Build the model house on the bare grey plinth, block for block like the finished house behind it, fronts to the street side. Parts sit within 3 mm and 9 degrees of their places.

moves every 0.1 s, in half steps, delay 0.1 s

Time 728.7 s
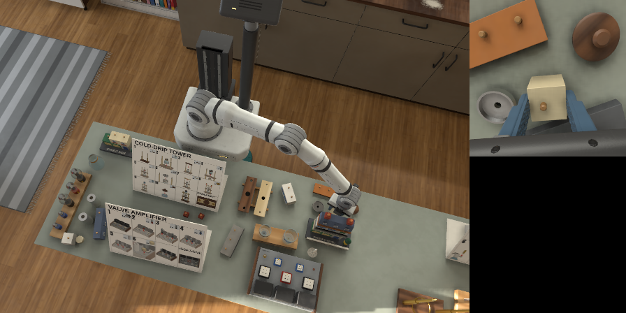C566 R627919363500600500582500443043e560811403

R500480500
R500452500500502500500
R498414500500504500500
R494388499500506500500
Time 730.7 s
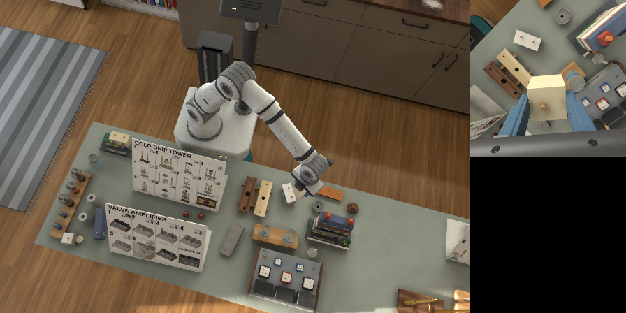C566 R560835363501600500558500419043e501742426

R365500502500514502500
R365504504500516502500
R366504506499516502500
R365504510499514502500
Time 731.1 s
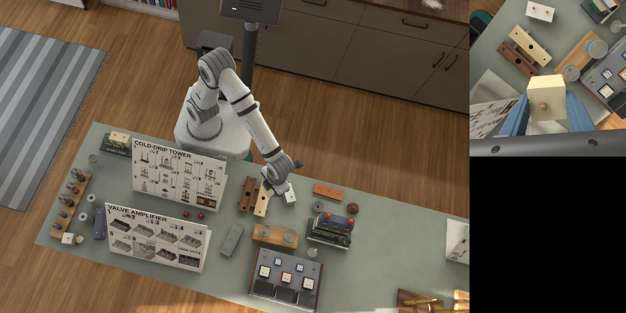C566 R535835363501600500550500413043e487737435

R366506514500514502500
R366506518500516502500
R365506522500516502500
R366504526500516502500
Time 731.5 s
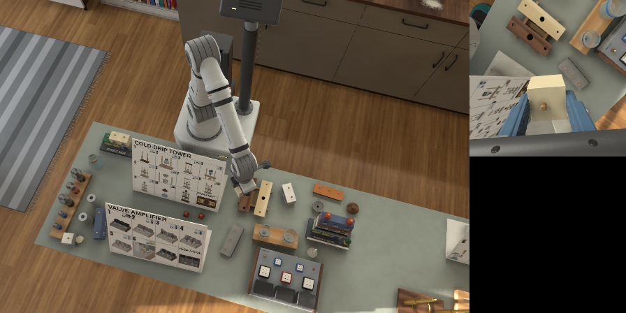C566 R507836366501600500540500408043e478735445

R367504528500516502500
R368506532500516502500
R369506538500516502500
R370504542500516502500
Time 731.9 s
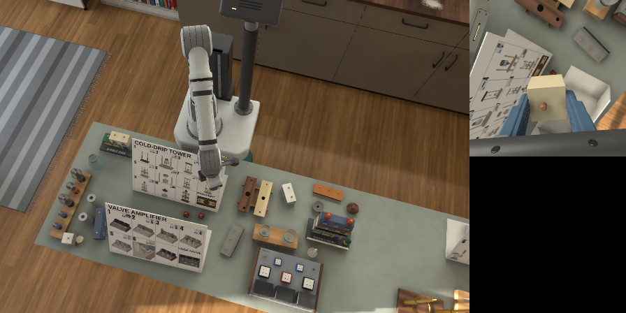C566 R479837373501600500529500404043e476735455

R371504546501516504500
R372506550501514504500
R375506551500514502500
R375506555500516502500
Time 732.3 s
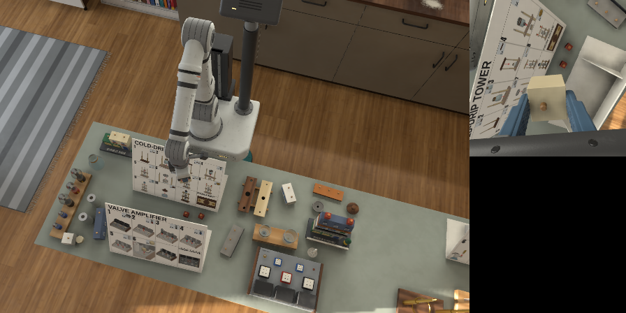C566 R453838383501600500518499402043e478735459

R377506561501516504500
R378506565501514504500
R380506566502514501500
R381506570502514501500
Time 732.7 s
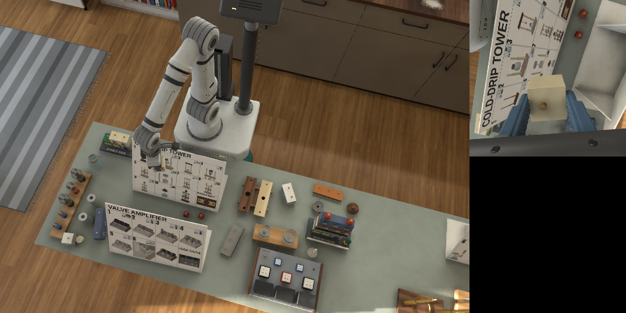C566 R427840395501600499507499400043e478735456

R382508572502514501500
R384510573501514504500
R387516575503512503500
R387522575502512501500
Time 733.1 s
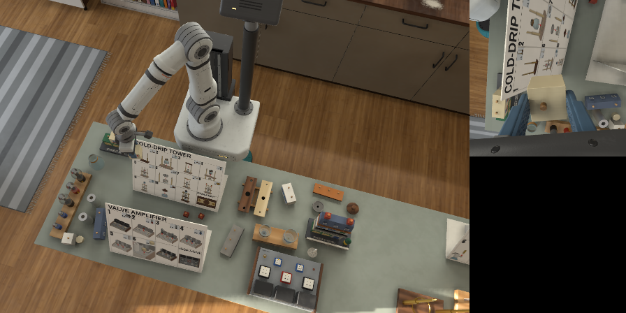C566 R403841410501600499496499400043e469735450

R386532573500512502500
R388540573500512502500
R393550569502512501500
R397560566502512501500
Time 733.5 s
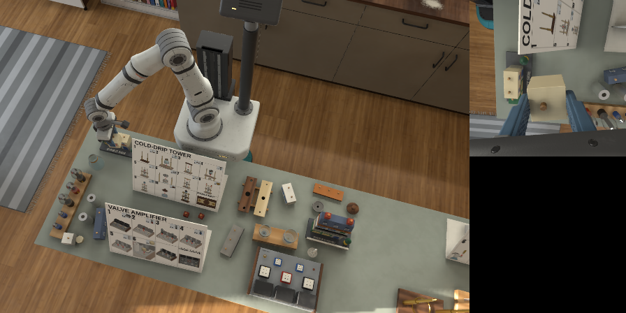C566 R380848425501600499488499401043e450738446

R406576562500510502500
R415590556500510502500
R427604549500510502500
R442614539502508501500
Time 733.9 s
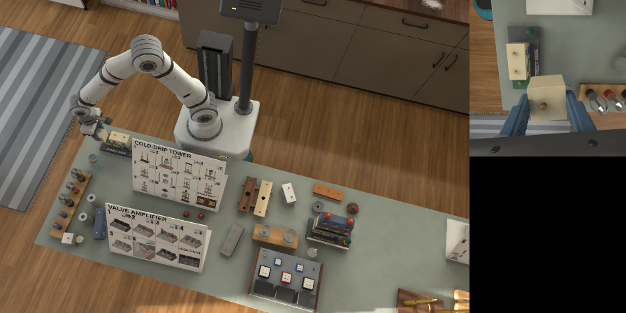C566 R359868438501600499479500402043e427748447

R459622526500508502500
R473620517500506502500
R486596510500506502500
R493568506
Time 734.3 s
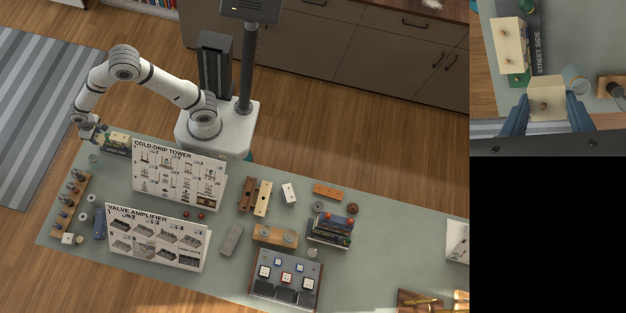C566 R353891442500600500474500403043e410760447

R499534502
R500512500500500500500
hold
hold
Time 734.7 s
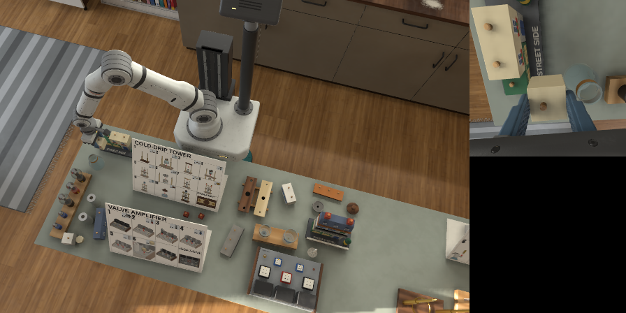C566 R353896442500600500473500404043e407763447

R501500514
R504500532
R510502551
R515508560
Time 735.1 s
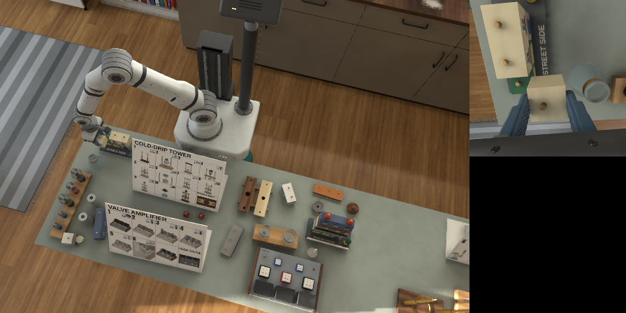C566 R354896449500600500473500404043e407762451

R517518552
R515526536
R508526517
R503522505
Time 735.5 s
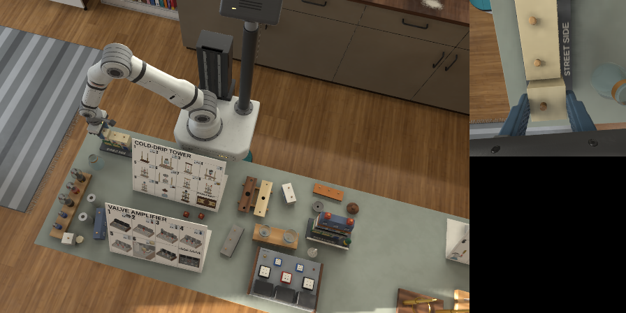C566 R356901457500600500473500404043e405764455

R502516500
R502514500
R500514500
R500512500
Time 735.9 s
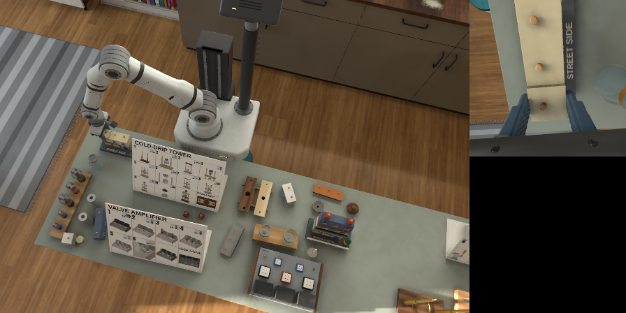C566 R356904457500600500473500404043e403766455

R500506500
hold
hold
R500504500500500500515
hold
